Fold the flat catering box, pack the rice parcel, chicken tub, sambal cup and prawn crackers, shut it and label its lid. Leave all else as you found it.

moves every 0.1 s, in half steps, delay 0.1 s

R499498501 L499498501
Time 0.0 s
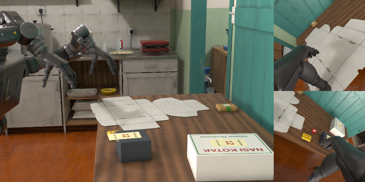C514 R423576599500600500600500494096t515488623i521606624m504606625r487607622l472604602e338536549 L455586711500600500400500506096t515512623i521394624m504394625r487393622l472396602e405568781

R497492500 L497492500
R496482501e492478506 L496480501e503500494
R493466502500500497500e486456509 L494464500500500497500e501492490
R493452502e483434512 L493452502e497480489
R493444502e485428513 L493444502e493470487
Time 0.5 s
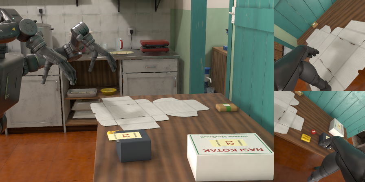C514 R422570599501600500600499494096t515488623i521606624m504606625r487607622l472604602e336529550 L454580711501600500400501506096t515512623i521394624m504394625r487393622l472396602e405566780

R497438500e488426516 L497438500e496466485
R500440500e490430513 L500440500e496462485
R500446500e492434511 L501448501e491462489
R499452501e492440509 L499454501e490462493
R499458501e494444509 L499458501e490466493
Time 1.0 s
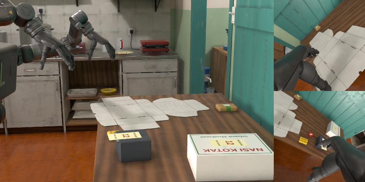C514 R422557599501600500600499494096t515488623i521606624m504606625r487607622l472604602e334515553 L454567711501600500400501506096t515512623i521394624m504394625r487393622l472396602e404559777

R499456501e496446507 L499456501e491466492
R500456500e496444507 L500456500e491464492
R500452500e496444507 L500452500e493462490
R499456501e497446506 L500456500e494464492
R499454501e497446506 L499456501e494466492
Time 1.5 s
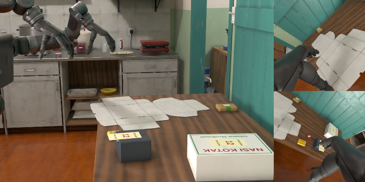C514 R422547599501600500600499495096t515488623i521606624m504606625r487607622l472604602e332501555 L454556711501600500400501506096t515512623i521394624m504394625r487393622l472396602e402550775

R500456500e499446507 L499458501e496468490
R501454501500500500500e499446507 L500456500e497468489
R501460501e501450504 L500460500e498472487
R501470501e503452503 L501470501e496478490
R500482500e503468500 L501484501500500503500e500494492
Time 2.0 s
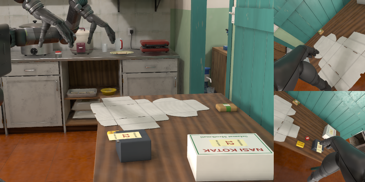C514 R423537599500600500600500495096t515488623i521606624m504606625r487607622l472604602e332487556 L454546711501600500400501506096t515512623i521394624m504394625r487393622l472396602e401542772

R499494501e503488500 Le503504491
L499500501
R499496501500500500500
hold
hold
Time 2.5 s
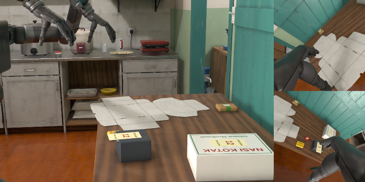C514 R423536599500600500600500494096t515488623i521606624m504606625r487607622l472604602e332484556 L455546711499600500400499506096t515512623i521394624m504394625r487393622l472396602e401542771

B501500500
B508504504
B520511511
B534518518
B545523523
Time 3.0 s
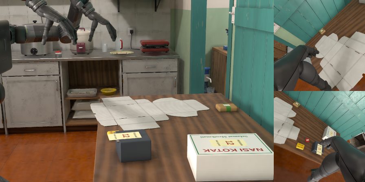C514 R428535602501600501600499496096t515488623i521606624m504606625r487607622l472604602e338484558 L457544715500600501400500504096t515512623i521394624m504394625r487393622l472396602e403542773

L514506508499500501500 B551527526
L507502504 B550527525
B545524523
R489494497500500500500 B534518518
B521511511
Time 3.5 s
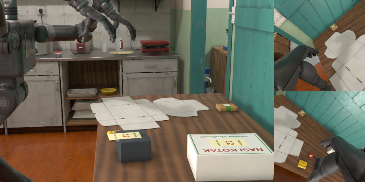C514 R462536626500600500600500505096t515488623i521606624m504606625r487607622l472604602e373484572 L482546741499600500400499495096t515512623i521394624m504394625r487393622l472396602e419542792

hold
hold
hold
hold
hold
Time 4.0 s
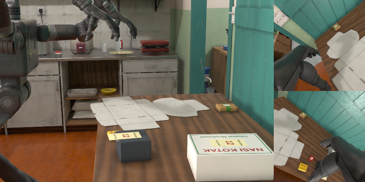C514 R463535628500600500600500506096t515488623i521606624m504606625r487607622l472604602e379484575 L482545743500600500400500494096t515512623i521394624m504394625r487393622l472396602e422541797

hold
hold
hold
hold
hold
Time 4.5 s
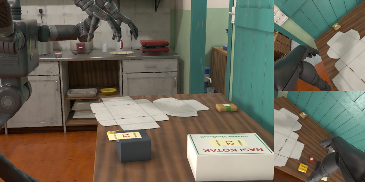C514 R465535629500600500600500506096t515488623i521606624m504606625r487607622l472604602e380483576 L483546744500600500400500494096t515512623i521394624m504394625r487393622l472396602e422542796

hold
hold
Li499500500m500513500r500505501
Li497500500m500539491r500528499l501515506
Li495500500m501557468r501560478l505546502
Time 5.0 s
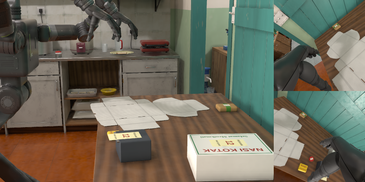C514 R465535629500600500600500506096t515488623i521606624m504606625r487607622l472604602e380483576 L483546744500600500400500494095t515512623i520394624m504410624r487402623l472399604e422542796

Li495500500m502547454r502559452l507563478
Lm502523460r504535447l506548454
Ll503520458
Lm500501492r500500488l500500479
Lr500500497l500498494
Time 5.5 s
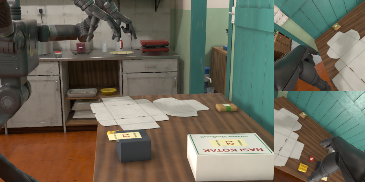C514 R465535629500600500600500506096t515488623i521606624m504606625r487607622l472604602e380483576 L483545744500600500400500494072t515512623i515395624m506456576r490460568l478462564e422542796

Lm500500499l500499497
Ri499500500m500490500r500497501 Ll501500498
Ri497500500m500466493r500476499l501488505
Ri495500500m501445471r501442481l505457504 Ll501500499
Ri495500500m502450457r502440455l507437481
Rm502472461r502461450l505449456
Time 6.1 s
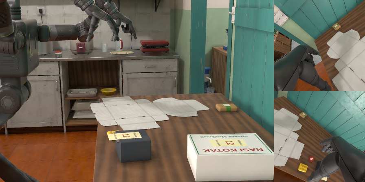C514 R465535629500600500600500506085t515488623i518605624m505571617r487578620l473588608e380483576 L483545744500600500400500494072t515512623i515395624m506456574r490460566l479461560e422542796

Rm501492479l503477458
Rm501497492r501499488
Rm500500495l500502493
Rm500500496r501500498l500501496
R499496499r500500498l500501497
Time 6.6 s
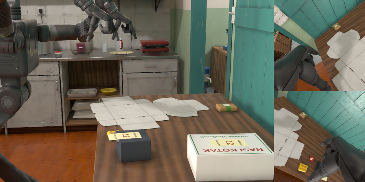C514 R465535629500600500600500506071t515488623i515605624m506543577r490540570l479538563e380483576 L483545744500600500400500494072t515512623i515395624m506456574r490460566l479461560e422542796

R500496492501502499500r500500496l501500498
R501492482504504499500
R502492472506506497500l500500499
R505490463507506498500
R505490455508508497500
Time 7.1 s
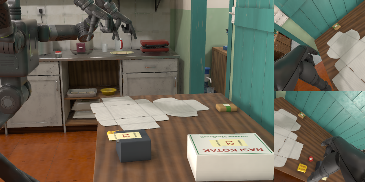C514 R466534625501600503600499504072t515488623i515605624m506543575r490540566l479539560e378487572 L483545744500600500400500494072t515512623i515395624m506456574r490460566l479461560e422542796

R506490445511510497500e487548462
R506494439513510496500
R505500432514510497500
R505506426516512498500
R503512425517512500500e487578459
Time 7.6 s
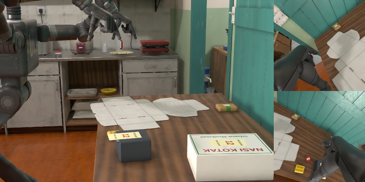C514 R467533612504599512600497496072t515488623i515605624m506543575r490540566l479539560e375497565 L483545744500600500400500494072t515512623i515395624m506456574r490460566l479461560e422542796

R503524425518512501500
R503536425523510502500
R503546431524508504500
R505558438524508507500
R506570450524506507500
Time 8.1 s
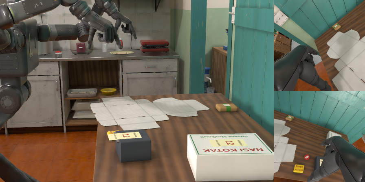C514 R469540594505595530599499487072t515488623i515605624m506543575r490540566l479539560e373520555 L483545743500600500400500494072t515512623i515395624m506456574r490460566l479461560e422541796

R509580464526502508500
R512590481527498509500e521620504
R520598497526490508500e533620515
R531606514518478501500e546622528
R549612528510466490500e556612537
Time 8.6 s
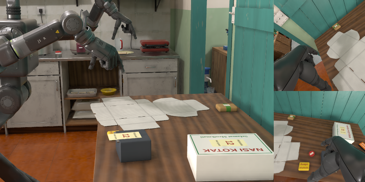C514 R471561586498586550599509488072t515488623i515605624m506543575r490540566l479539560e377549555 L483545743500600500400500494072t515512623i515395624m506456574r490460566l479461560e422542796

R563610541501456479500e560594544
R567600551492452470500e562574546
R569588558485450463500e560558547
R567582565482452461500e560548547
R569576575481452459500e562540551
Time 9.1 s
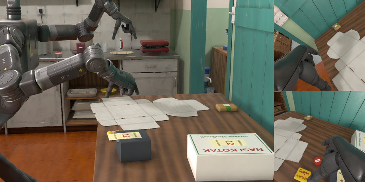C514 R488589598495588547595490528072t515488623i515605624m506543575r490540566l479539560e395573568 L483546743500600500400500494072t515512623i515395624m506456574r490460566l479461560e422542796

R568570582478454459500e563532553
R566560587477454458500e563526556
R562554591474456458500e562520557
R559546594474458458500e560512556
R555538592473458459500e557506556
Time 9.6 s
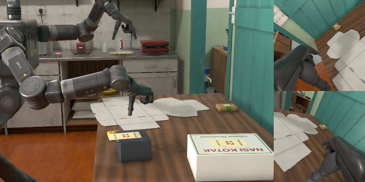C514 R504605616509594533573472563072t515488623i515605624m506543575r490540566l479539560e408579579 L483546743500600500400500494072t515512623i515395624m506456574r490460566l479461560e422542796

R551532591474460461500e555502556
R548522588474462461500e550498554
R544516581475464462500e546494550
R537510574475466465500e540492547
R532508567477470469500e537492545
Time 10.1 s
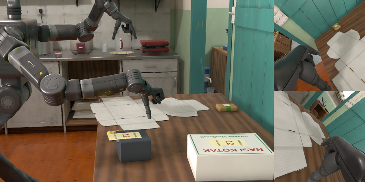C514 R519613639533593517533471590072t515488623i515605624m506543575r490540566l479539560e423579594 L483546744500600500400500494072t515512623i515395624m506456574r490460566l479461560e422542796

R528502560480474472500e532490539
R525502552483478475500e527490535
R519498544486480478500e522490529
R515496537487484482500e517492525
R510498527490488487500e514494520
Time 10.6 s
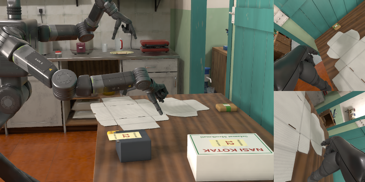C514 R526614651549586512510481598072t515488623i515605624m506543575r490540566l479539560e428576601 L483545744500600500400500494072t515512623i515395624m506456574r490460566l479461560e422541796

R507496518494492492500
hold
R499496501
hold
hold
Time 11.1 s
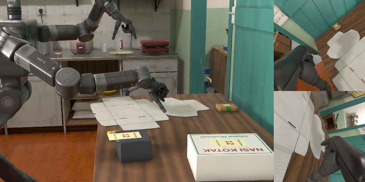C514 R528613655554584511503485599072t515488623i515605624m506543575r490540566l479539560e430576604 L483546744500600500400500494072t515512623i515395624m506456574r490460566l479461560e422542796

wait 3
R497496500
hold
hold
R497496500
hold
hold
R497502500t500504501i500490502 L503528506500514497500t500496501i500510502
R497504500499500499500t500510501i500484501 L507558510499530496500t500490501i500516501
R497508500t500511501i500484497 L512578514497538494500t500489501i500516497
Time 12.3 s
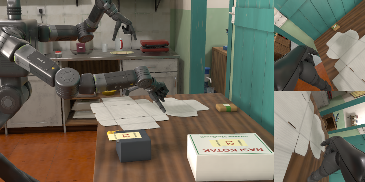C514 R528614655554584511503485599067t515490624i515600625m506543575r490540566l479539560e430576604 L484549744501600500400501499067t515510624i515400625m506456574r490460566l479461560e422543797

R499506501t500512500i500488491 L512576514497540494500t500488500i500512491
R497506500t500510495i501489483 L512576514497540494500t500490495i501511483
R497506500t500512488i501491486 L511576511498538493500t500488488i501509486
R499506499t500512483i500497492 L511576511498538493500t500488483i500503492
R499506499t500505491i500499498 L513576513498538493500t500495491i500501498
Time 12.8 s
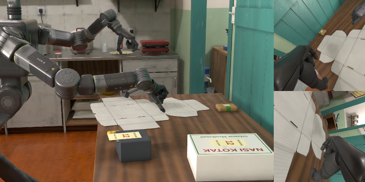C514 R528616655554584510503486599036t516510617i516578608m506543575r490540566l479539560e430577604 L487568747505600497406505532036t516490617i516422608m506456574r490460566l479461560e412556805

R497506500t500504493 L512574514497540494500t500496493
R497506500t500503500i501496499m500500499r500501499 L512576514497540494500t500497500i501504499m500500499r500500499l500500499
R499506501t500501498i500499500m500500499r500501500 L513576513497540494500t500499498i500501500m500501500r500499500l500501500
R500506500t500501498m500501500 L513576513498538493500t500499498m500501500
R497508500m500500501 L513576513498538493500
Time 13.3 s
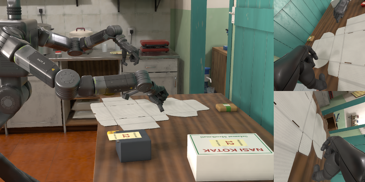C514 R528618655554584511503486599029t516516608i516576607m506544574r490540566l478539560e430577605 L491587751508599493422510562029t516484608i516424607m506457574r490460566l479461559e406565807

R499506499i500501500 L511574511498538493500i500499500
R497506500 L511574511498540493500m500499500
R499506499 L513574513500540494500
R496506499 L513576513500540494500
R499506499 L513576513498540493500
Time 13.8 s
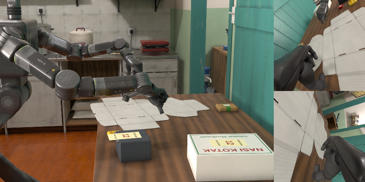C514 R528620655554583510503486599029t516517607i516577608m506544575r490541566l478539560e430578606 L495606754510599489446514583029t516483607i516423608m506456574r490459566l479461560e406572803

R499506499 L513576513498540493500
R497506500 L511570511500536494500
R496504499 L507544507501524496500
hold
hold
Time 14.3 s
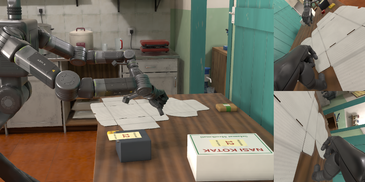C514 R528622655554584511503486599029t516517607i516577608m506544575r490541566l478539560e429579606 L497623756510598485472517594029t516483607i516423608m506456574r490459566l479461560e412577793

L497496500
hold
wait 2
L497496500
hold
hold
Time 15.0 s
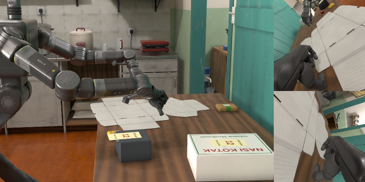C514 R528622655554584510503486599029t516517607i516577608m506544575r490541566l478539560e429579606 L497622756510598485472517594029t516483607i516423608m506456574r490459566l479461560e413576793

hold
R500534500 L500532500e505504489
R500566500 L503564500500502500500e510512476
R492572500500500503500 L499570496499504499500e509518473
R484544496500500506500 L494548492500508497500
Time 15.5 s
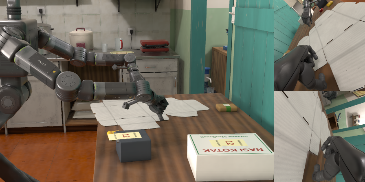C514 R528630655554584511503486599029t516517607i516577608m506544575r490541566l478539560e429580609 L498630756510598485473517595029t516483607i516423608m506456574r490459566l479461560e413577792

R466518489500496514500 L484520482501520493500
R447506482502494524500 L478506473503528489500
R437504478503494531500 L484502476503522491500
R437502478502494533500t504499501
R439504480502492533500t504498501 Lt501501500
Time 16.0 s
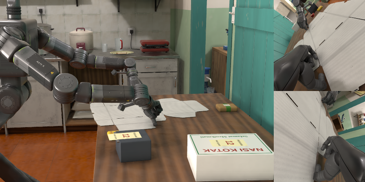C514 R517634652539591513502485599028t513518606i516577608m506544575r490541566l478539560e427582607 L495634752514598485488517598029t515483607i516423608m506456574r490459566l479461560e414580789

R439504480502492533500
R436504480503492534500t505498501 Lt501501500
R439504480503494531500
R457504487502496521500
Rt504498500
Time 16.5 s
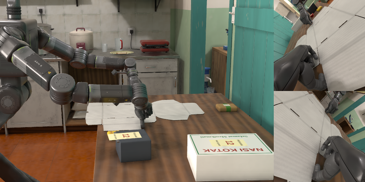C514 R503634648515598516500484599028t516517607i516577608m506544575r490541566l478539560e425581601 L495634752514598485488517598029t516483607i516423608m506456574r490459566l479461560e414580788

hold
Rt503497500 Lt502501500
R496506499501500501500
hold
Rt502498500
Rt501498500
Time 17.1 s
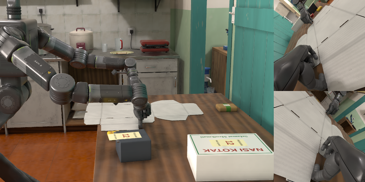C514 R502634648512598516499484599029t517517607i516577608m506544575r490541566l478539560e425581601 L495634752514598485488517598029t516484607i516423608m506456574r490459566l479461560e414580788

B496500500
B484500500
B471500500
B466500500
Rt504497500 B474500500
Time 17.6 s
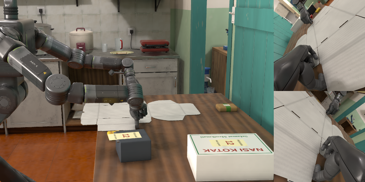C514 R492634647512598516499484599029t515516607i516577608m506544575r490541566l478539560e415581600 L486634751513598485489516598029t516483607i516423608m506456574r490459566l479461560e404580788

Lt502501501
Lt500501500
Rt500499500 Lt499500500
hold
Rt498499500 Lt498500500
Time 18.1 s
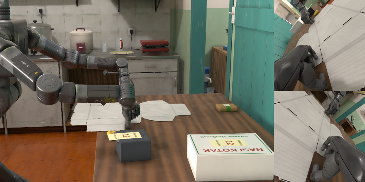C514 R490634647512598516500484599030t519515607i516577608m506544575r490541566l478539560e413581600 L483634751513598485488517598029t518484607i516423608m506456574r490459566l479461560e402580787

Rt497499500 Lt498500500
Rt497499500 Lt498501500
hold
Rt498499500
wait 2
R509498514496494510500t498500500 L511498489504506510500
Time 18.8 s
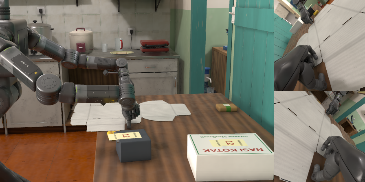C514 R489634647512598516500484599029t516516607i516577608m506544575r490541566l478539560e413581600 L483634751513598485488517598029t516483607i516423608m506456574r490459566l479461560e402580787

R516498529492490517500 L521498478507512518500
R516502541490488519500 L524502467507512518500
R509508537493492513500t501500500 L515506470507508513500t501500500
R499506530496494507500 L504504473504506507500
R495506526 L498504476
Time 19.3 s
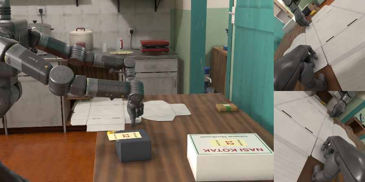C514 R492634654500599511495489599029t515516607i516577608m506544575r490541566l478539560e422575613 L487635746501599489494511599029t515484607i516423608m506456574r490459566l479461560e413573775

R495504523t501501500 L497502477
R496504521 L497500480
R495496514t501501500 L497494486
R494488509 L497486492
R494476509 L497476492t500498499
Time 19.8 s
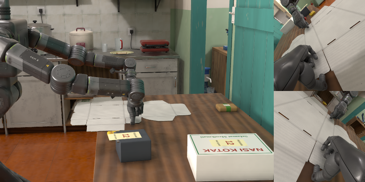C514 R492634657499600510494490599030t517515608i516577608m506544575r490541566l478539560e423575616 L487634742500599490495510599031t517486608i516423608m506456574r490459566l479461560e414573773

R496466510 L496466490
R495456514507500498500t500503498 L497456486494500500500t499496498
R496450518511500500500t499503498 L497450480489500500500
R496450524516500501500 L498448473484500499500
R496452530517500503500t499504498 L498454470483500497500t499495498
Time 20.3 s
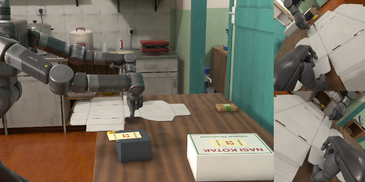C514 R492625659499599514494486599031t517515608i516577608m506544575r490541566l478539560e422574613 L487625740500599486494514599031t517485607i516423608m506456574r490459566l479461560e413572775

R495462531517500500500 L500464469484500499500
R496472527514500500500t499503498 L498474473486500500500
R496486518 L498486479t499498499
Rt499501499
hold
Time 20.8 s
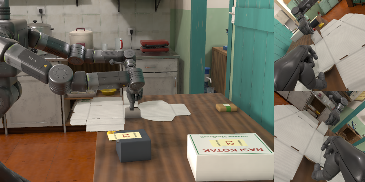C514 R491618665499597524495476597026t516519606i516577608m506544575r490541566l478539560e423574613 L487618735501597476494524597027t516481606i516423608m506456574r490459566l479461560e413572776

Lt499501500
Rt499499500 Lt498501500
R499498496504506496500t498493506i499505506 L499504507496494496500
R497490486507516487500t497486514i499510514 L502506527491484486500t498501500
R480476492500516483500t496482517i499514516e456526430 L501524548496480485500t500502501e458528549
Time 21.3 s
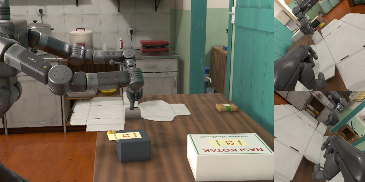C514 R492618664503597526498474597036t515512612i515583615m506544575r490541566l478539560e420576609 L488619736505596474491526596027t515482606i516423608m506456574r490459566l479461560e411574779

R449458523483506483500t492480511i500516511e466508437 L495552562508486491500e475514529
R425456558470496488500t502485505e487492462 L494562552514494500500e494504506
R414464578464492491500t504493501i501508500 L495542531e503502494
R419484583470492493500t505497500i500504499
R424506590480494497500 L499496501501500499500
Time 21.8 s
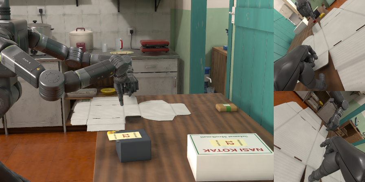C514 R478610674513599507496494600065t515492624i515600625m506544575r490541566l478539560e416577600 L488628746510597480485521597029t515484607i516423608m506456574r490459566l479461560e407577783

R433534586492498500500
R445552574497500500500
R463566553
R479580527
R494576506
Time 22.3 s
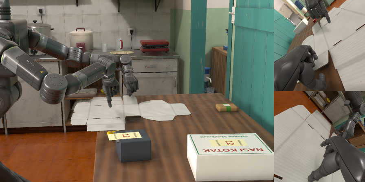C514 R465621692514599500495500600067t515491624i515602625m506544575r490541566l478539560e416582607 L488628746510598481485521597029t515484607i516423608m506456574r490459566l479461560e407577783

R499558499
R499540499
R499534499 L497498497
R497534497
Rt501502501i501501500
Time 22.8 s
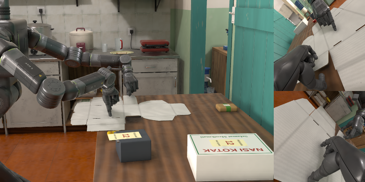C514 R465631692515599502495499600069t514489623i514602625m506544575r490541566l478539560e413587609 L487628746511598481486521597029t515484607i516423608m506456574r490459566l479461560e407577783

hold
Rt502504502i502502500
hold
Rt503505502i503502500
Rt502506502i502500500
